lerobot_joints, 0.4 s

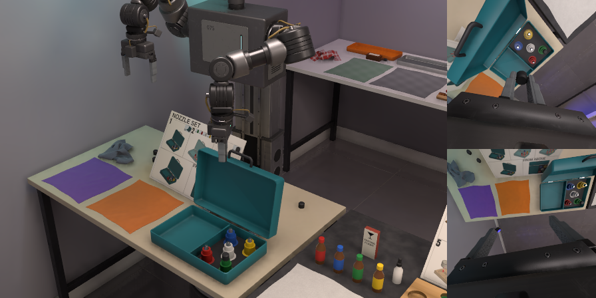R joints 147 -2 -144 96 -30 52 -172, 522 -85 550, 0 0 -100, 0 100 0, 110. L joints 111 32 -118 91 -73 17 80, 572 292 371, 0 0 -100, 92 40 0, 23. Torso joints 920. Base. Camera 1848 1197 1230, -72 -51 -47, -57 82 -2
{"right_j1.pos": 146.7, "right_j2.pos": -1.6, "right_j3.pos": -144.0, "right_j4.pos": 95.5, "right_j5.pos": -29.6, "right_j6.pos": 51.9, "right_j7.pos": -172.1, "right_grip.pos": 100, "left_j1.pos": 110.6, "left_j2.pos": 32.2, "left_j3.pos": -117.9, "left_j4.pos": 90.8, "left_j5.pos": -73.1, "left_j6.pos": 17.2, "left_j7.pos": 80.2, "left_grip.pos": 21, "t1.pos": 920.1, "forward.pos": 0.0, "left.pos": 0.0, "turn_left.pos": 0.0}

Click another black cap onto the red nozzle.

{"right_j1.pos": 148.0, "right_j2.pos": -1.0, "right_j3.pos": -143.1, "right_j4.pos": 97.7, "right_j5.pos": -29.7, "right_j6.pos": 51.1, "right_j7.pos": -171.2, "right_grip.pos": 100, "left_j1.pos": 111.4, "left_j2.pos": 33.4, "left_j3.pos": -117.4, "left_j4.pos": 93.6, "left_j5.pos": -73.4, "left_j6.pos": 16.5, "left_j7.pos": 81.8, "left_grip.pos": 0, "t1.pos": 920.1, "forward.pos": 47.2, "left.pos": -0.1, "turn_left.pos": -0.5}
